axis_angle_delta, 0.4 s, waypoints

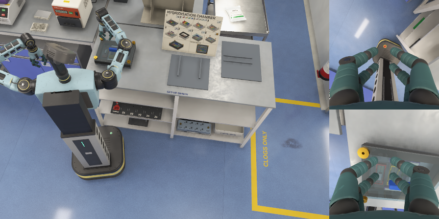R 597 -207 116, 0 0 -100, -10 -100 0, 22, tips 19 -19 131, 19 19 131, -19 19 131, -19 -19 131. L 370 242 148, -1 1 -100, 43 -90 -1, 21, tips 19 19 131, 19 -19 131, -19 -19 131, -19 19 131. Base. Camera -905 -412 1660, 48 -8 -88, -12 -99 3

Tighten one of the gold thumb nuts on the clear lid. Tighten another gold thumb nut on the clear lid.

right position: -1.5 -7.5 0.2; rotation: 0.00 0.02 1.00 31.6; gripper: 2.2; thumb: 0.0 0.0 0.0; index: 0.0 0.0 0.0; middle: 0.0 0.0 0.0; ring: 0.0 0.0 0.0
left position: 3.0 -11.7 -1.2; rotation: 0.00 -0.01 1.00 52.9; gripper: 2.1; thumb: 0.0 0.0 0.0; index: 0.0 0.0 0.1; middle: 0.0 0.0 0.0; ring: 0.0 0.0 0.0
base: 0.0 0.0 0.0
